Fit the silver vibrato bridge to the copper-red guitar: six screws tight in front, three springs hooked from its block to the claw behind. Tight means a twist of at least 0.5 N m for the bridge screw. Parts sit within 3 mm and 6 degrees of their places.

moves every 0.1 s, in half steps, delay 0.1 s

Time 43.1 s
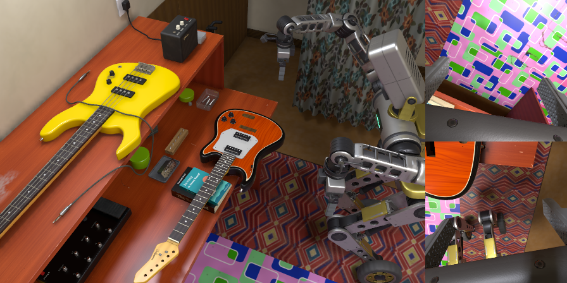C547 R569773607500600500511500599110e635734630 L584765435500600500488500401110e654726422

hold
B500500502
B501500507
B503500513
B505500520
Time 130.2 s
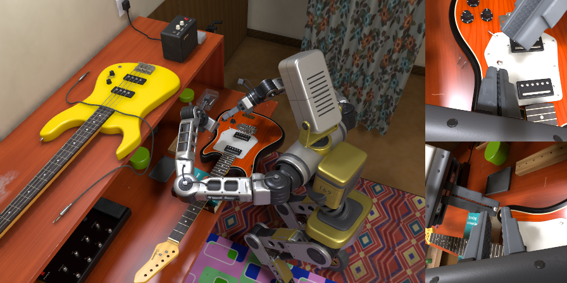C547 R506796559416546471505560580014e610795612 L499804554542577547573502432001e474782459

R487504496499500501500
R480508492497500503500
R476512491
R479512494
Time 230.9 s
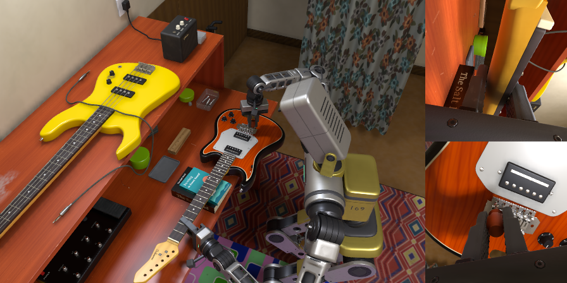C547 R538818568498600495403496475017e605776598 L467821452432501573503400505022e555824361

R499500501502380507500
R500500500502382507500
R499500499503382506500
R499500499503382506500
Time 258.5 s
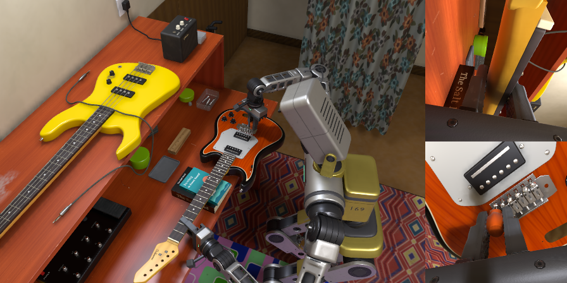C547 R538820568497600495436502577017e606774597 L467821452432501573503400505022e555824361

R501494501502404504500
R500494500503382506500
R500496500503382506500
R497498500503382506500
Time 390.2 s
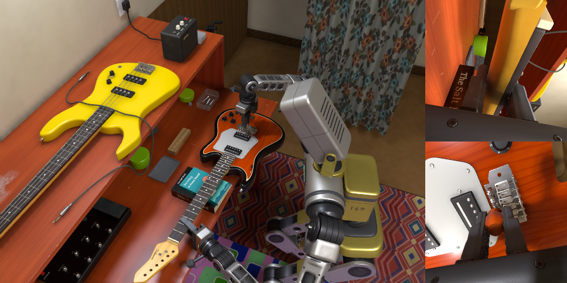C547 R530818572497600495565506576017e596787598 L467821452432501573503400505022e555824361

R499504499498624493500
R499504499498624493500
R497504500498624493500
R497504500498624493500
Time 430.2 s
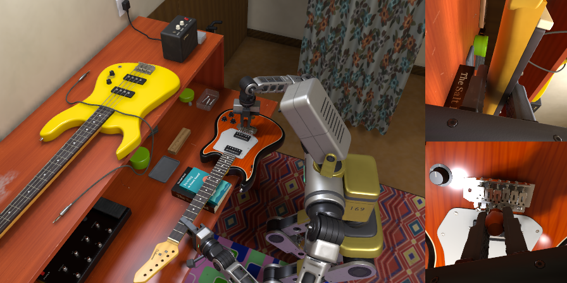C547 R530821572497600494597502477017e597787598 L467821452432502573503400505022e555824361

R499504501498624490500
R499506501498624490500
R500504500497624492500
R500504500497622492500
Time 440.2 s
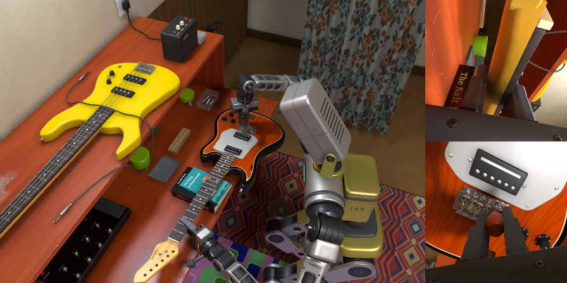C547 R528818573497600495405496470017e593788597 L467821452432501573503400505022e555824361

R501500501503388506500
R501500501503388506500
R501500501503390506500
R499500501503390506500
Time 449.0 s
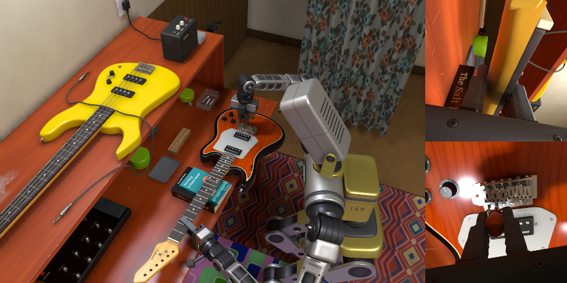C547 R528819574496600495588501453017e595787598 L467821452432501573503400505022e555825361

R501504496497624492500
R500504494497624492500
R498504496497624492500
R498504496497624492500
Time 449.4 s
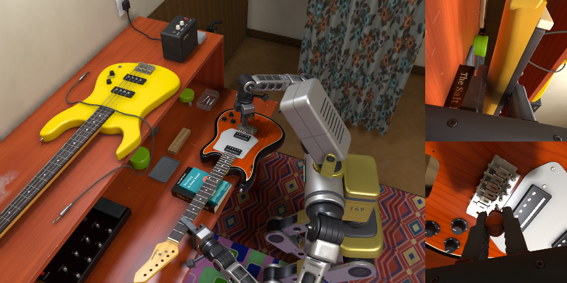C547 R528819573496600495518496402017e595786598 L467821452432502573503400505022e555825361

R498504496497624492500
R497504497495624493500
R497504497495624493500
R497504497495624493500
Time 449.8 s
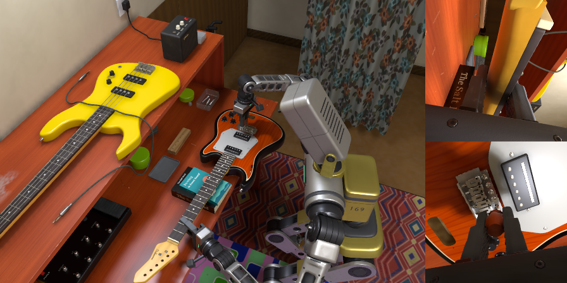C547 R528819573497600495434494425017e595787598 L467821452432502573503400505022e555825361

R496504499495624493500
R496504499495624493500
R496504499495624493500
R497504500495624493500e500494500
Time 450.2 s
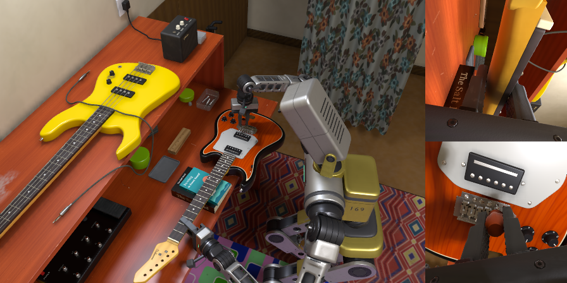C547 R528819573497600496400497493017e594787598 L467821452432502573503400505022e555825361

R497504500495626493500
R499504501495618493500
R499504501497574494500
hold
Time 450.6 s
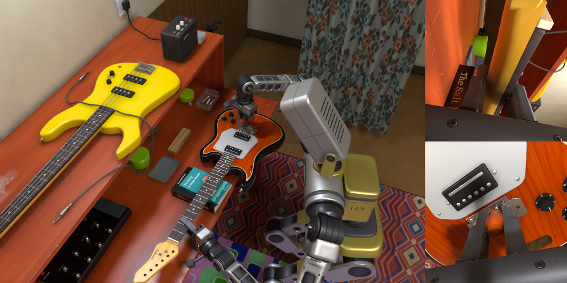C547 R527819573497600495436502577017e594787598 L467821452432501573503400505022e555824361

R500504500499508499500
hold
R500502500500496500500
R500498500501454501500
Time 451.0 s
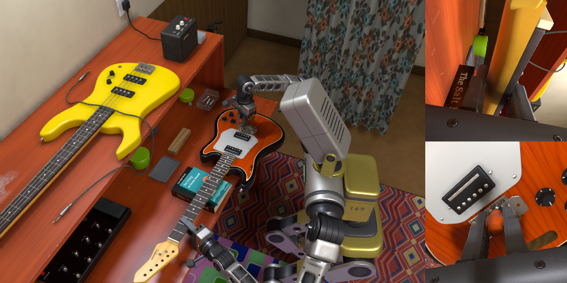C547 R527819573497600495439502579017e594787598 L467821452432501573503400505022e555824361

R500494500502408504500
R501494499503386506500
R501498499503382506500
R500500500503380506500
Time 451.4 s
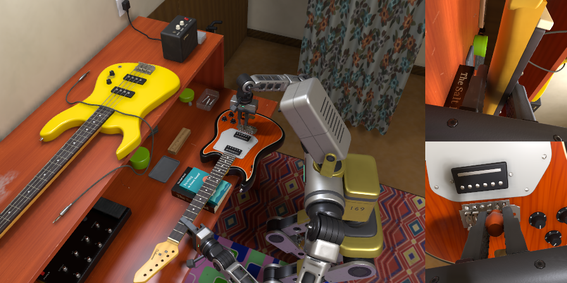C547 R528818573497600495403499524017e593787597 L467821452432501573503400505022e555824361

R500500500503380506500
R501500501503382506500
R501500501502382507500
R501500501502382507500
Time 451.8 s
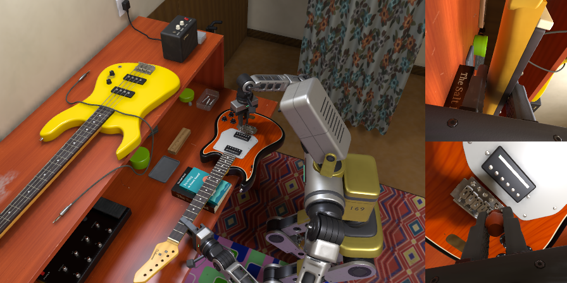C547 R528818573498600495415496448017e594787597 L467821452432501573503400505022e555824361

R501500501503382506500
R500500503503382506500
R499500501503380506500
R499500501503380506500
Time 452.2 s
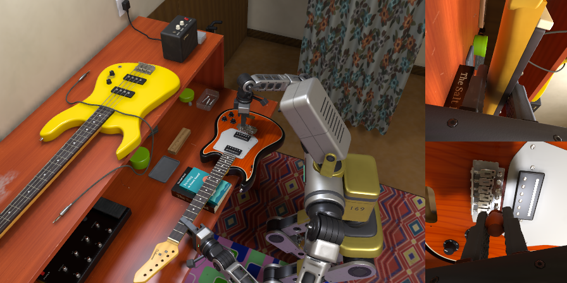C547 R528818573498600495498495400017e594787598 L467821452432501573503400505022e555824361

R499500501503382506500
R499500501502382507500
R499502501502382507500
R497500500503382506500
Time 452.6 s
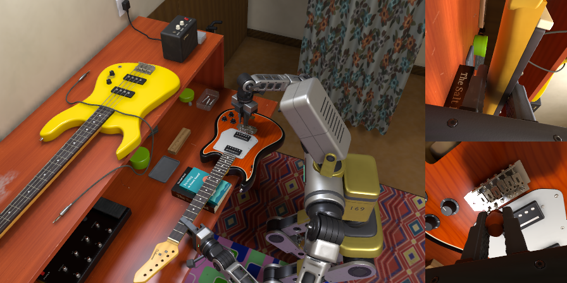C547 R528818573497600495570498428017e594787598 L467821452432501573503400505022e555824361

R497500500503380506500
R497500500503380506500
R497500500503382506500
R497500500503382506500
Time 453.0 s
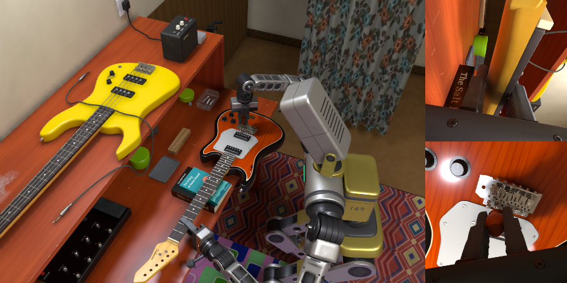C547 R528818574497600495598503521017e594787597 L467821452432501573503400505022e555824361

R499500499503382506500
R499500499503382506500
R497500497503380506500
R499504499503380506500
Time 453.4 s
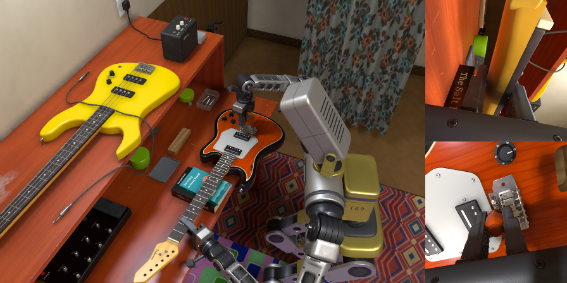C547 R527818573497600495545505589017e593788597 L467821452432501573503400505022e555824361

R500506497503398506500
R500506500500482500500
R499506501498570496500
R499504501497610494500
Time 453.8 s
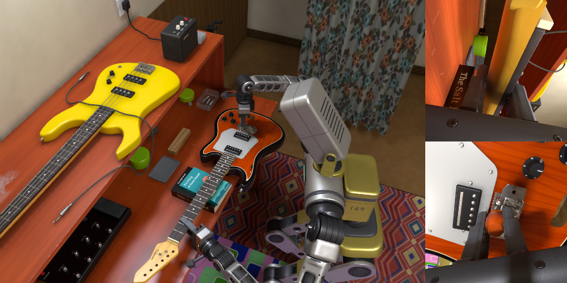C547 R527819573498600495508505600017e593788597 L467821452432501573503400505022e555824361

R500504500497620494500
R500504500497622494500
R500504500498624493500
R500504500498624493500
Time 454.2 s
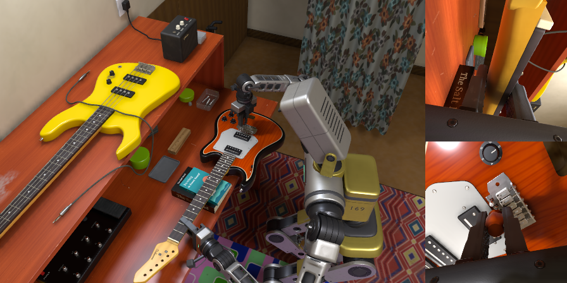C547 R527819574497600495581505558017e594788597 L467821452432501573503400505022e555824361

R501504499498624493500
R501504499498624493500
R501504499498622493500
R501504499498622493500
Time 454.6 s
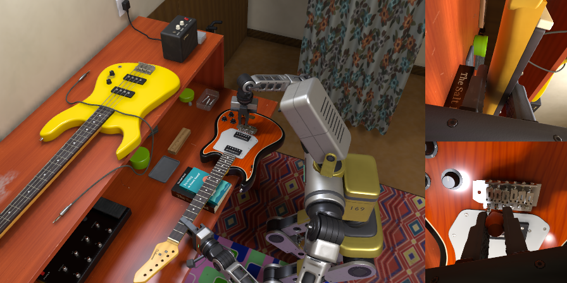C547 R528819574497600495596502473017e595787598 L467821452432502573503400505022e555824361

R500504497497624492500
R500504497497624492500
R500504497497624492500
R500504497497624492500
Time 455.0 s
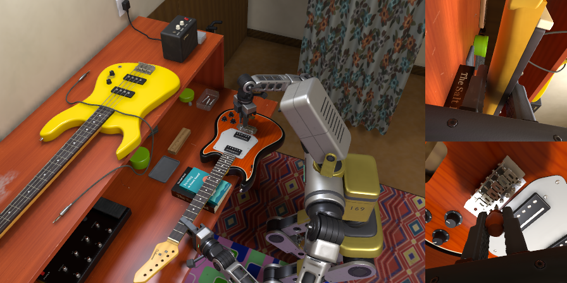C547 R528819573497600495539496408017e595786598 L467821452432502573503400505022e555824361

R498504496497622492500
R498504496497622492500
R498504496497624492500
R497502497497624492500
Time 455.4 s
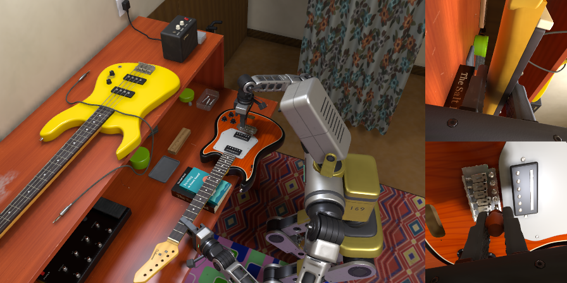C547 R528819573496600495452494412017e595786598 L467821452432502573503400505022e555824361

R497504497497622492500
R497504497497622492500
R497504497495622493500
R497504500495624493500
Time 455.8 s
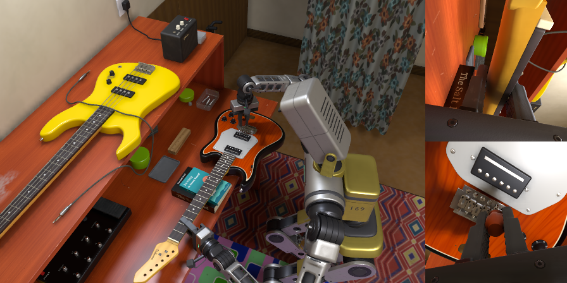C547 R528819573497600496404496472017e594787597 L467821452432502573503400505022e555824361

R497504500495624493500
R497504500495622493500
R497504500495614493500
R499504499497574494500
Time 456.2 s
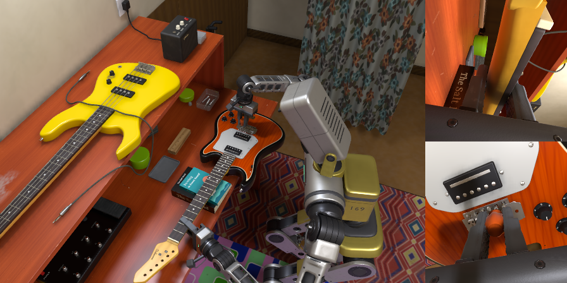C547 R527820573497600495424501565017e594787597 L467821452432501573503400505022e555824361

hold
hold
R499504499499504499500
hold
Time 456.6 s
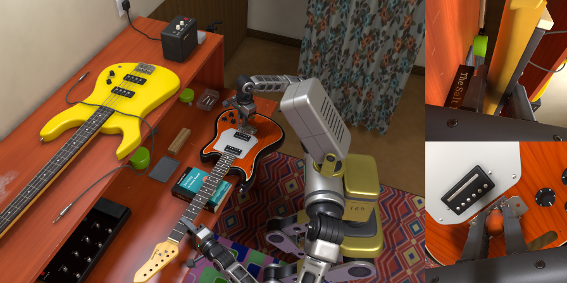C547 R527820573497600495440502580017e594788597 L467821452432501573503400505022e555824361

R499502499500494500500
R501498499501452501500
R501496499502406504500
R501496499503386506500
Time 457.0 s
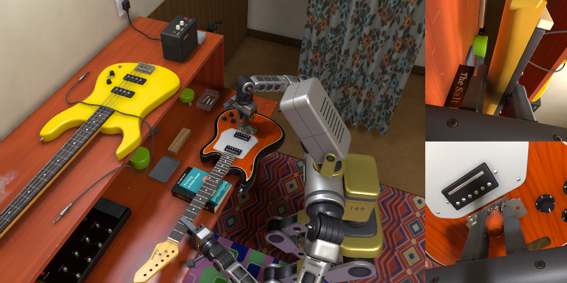C547 R527819573498600495422501563017e593788597 L467821452432501573503400505022e555824361

R501498499503382506500
R500500500503380506500
R500500500503382506500
R501500501503382506500
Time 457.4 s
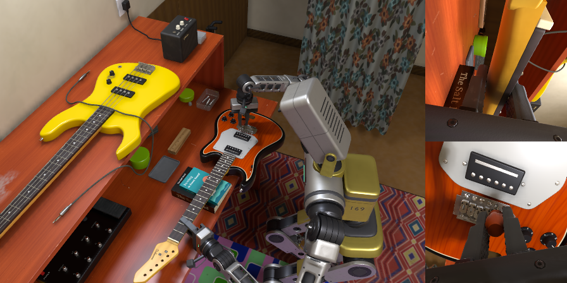C547 R528819573498600495402497479017e593788597 L467821452432501573503400505022e555824361

R501500501503382506500
R501500501502382507500
R501500501502380507500
R500500500503380506500
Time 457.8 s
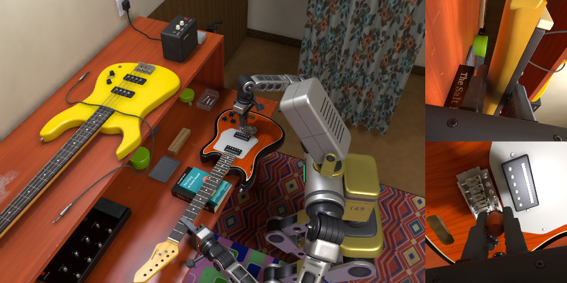C547 R528819573497600495455494411017e594787597 L467821452432501573503400505022e555824361

R499500501503382506500
R497500503503382506500
R499500501503382506500
R499500501503382506500
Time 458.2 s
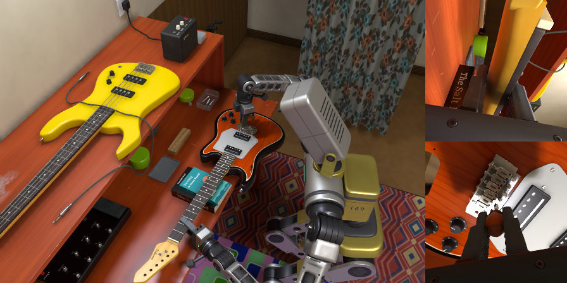C547 R528819573498600495542497409017e594787597 L467821452432501573503400505022e555824361

R499500501502380507500
R499500501502380507500
R497500500503382506500
R497500500503382506500
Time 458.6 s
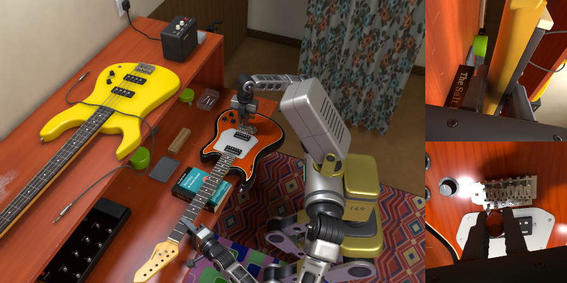C547 R528819574497600495597502476017e594787597 L467821452432501573503400505022e555824361

R497502500503382506500
R497500500503382506500
R497500497503380506500
R499500499503380506500
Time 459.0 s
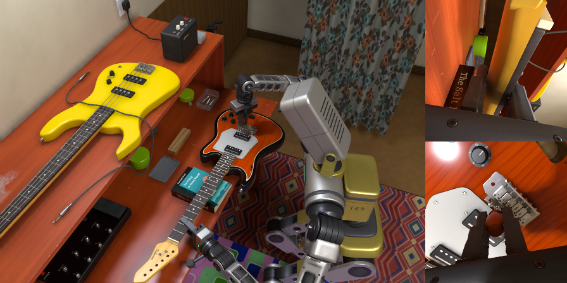C547 R527819573497600495579505561017e593788597 L467821452432501573503400505022e555824361

R499500499503382506500
R499504499503382506500
R500506497503398506500
R500506497501480501500
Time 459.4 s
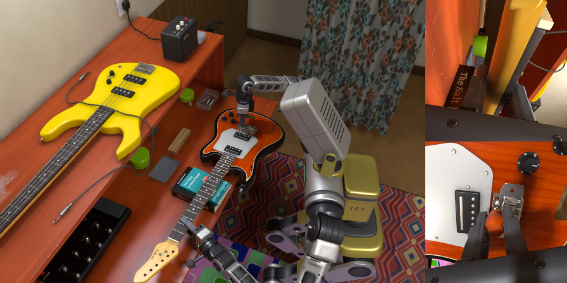C547 R527819573498600495503505600017e593789597 L467821452432501573503400505022e555824361

R499506501498568496500
R499506501497610494500
R500506503497622494500
R501506501497624494500
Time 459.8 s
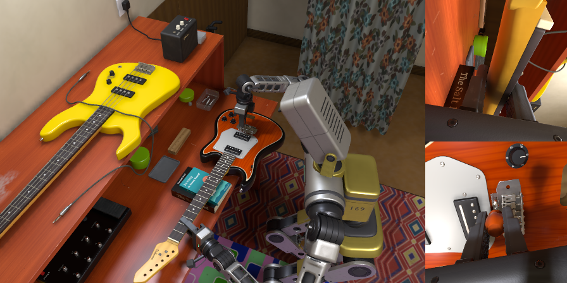C547 R527820573497600495537506593017e593789597 L467821452432501573503400505022e555824361

R501506501498624493500
R501506501497624492500
R503506500497624492500
R503506500498624493500
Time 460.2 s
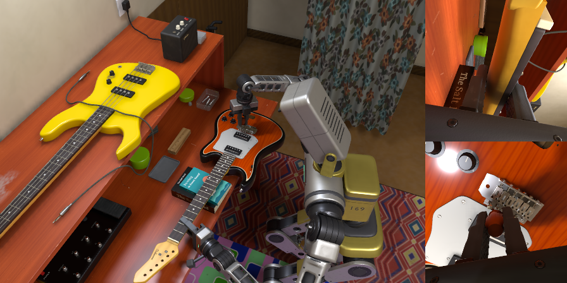C547 R527820574497600495598504518017e594788597 L467821452432502573503400505022e555824361

R501506499497624492500
R503506497497624492500
R503504497497624492500
R501504496497624492500
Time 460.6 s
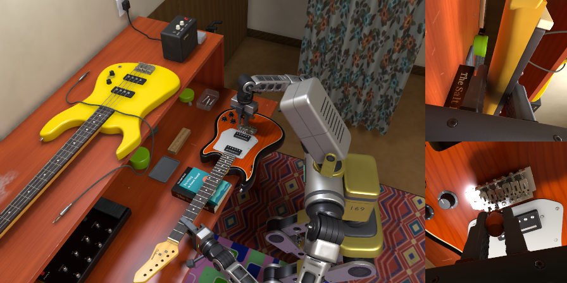C547 R528820574497600495582500443017e595787598 L467821452432502573503400505022e555824361

R501504496497624492500
R501504496497624492500
R500504494497624492500
R498504496497624492500
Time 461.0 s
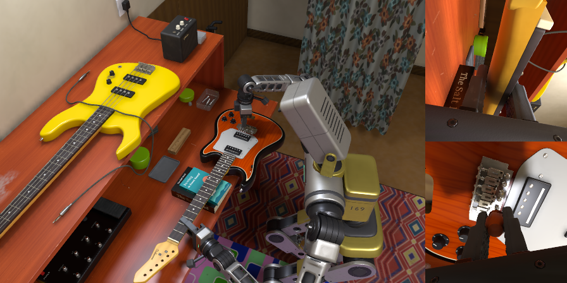C547 R528820573496600495495495400017e595787598 L467821452432502573503400505022e555824361

R498504496497622492500
R498504496497622492500
R497504497497624492500
R497504497495624493500e497498500
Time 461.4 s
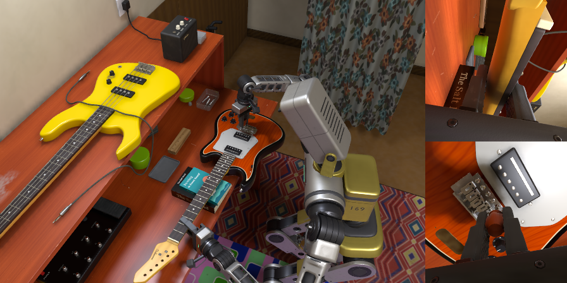C547 R528820573497600495419495441017e595787598 L467821452432502573503400505022e555824361

R497504497495624493500
R496504499497624492500
R496504499495624493500
R496504499495624493500
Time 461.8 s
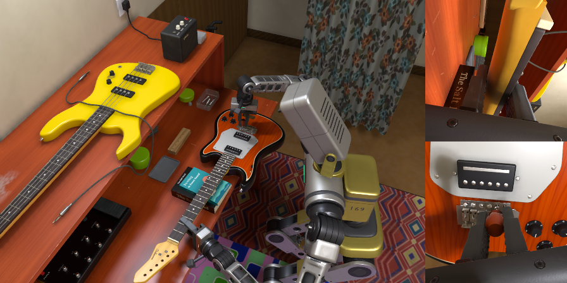C547 R528820573497600495404498527017e594787597 L467821452432502573503400505022e555824361

R497504500497616494500
R497504500498574496500
hold
R497504500499508499500
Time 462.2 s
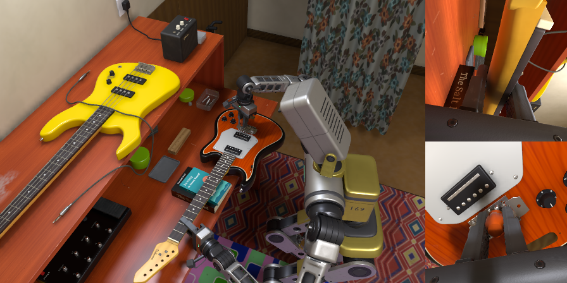C547 R527820573497600496439502579017e594787597 L467821452432502573503400505022e555824361

hold
R499504499500496500500
R499498499501454501500
R500494500502408504500
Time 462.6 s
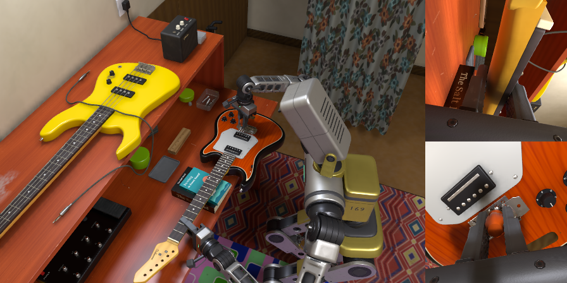C547 R527820573497600495435502576017e594787597 L467821452432502573503400505022e555824361

R501494499503386506500
R503498500503382506500
R501500499503382506500
R503500500503382506500
